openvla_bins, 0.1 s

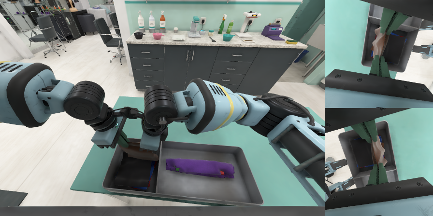R -52 130 408, -23 65 72, 10 -72 68, 3. L -133 125 415, 21 69 69, -10 72 -69, 3. Base. Head 0 46. Camera 1348, 0 -70 -72

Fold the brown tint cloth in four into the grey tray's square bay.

128 132 127 129 128 128 9 128 133 128 129 128 128 8 128 128 128 128 128
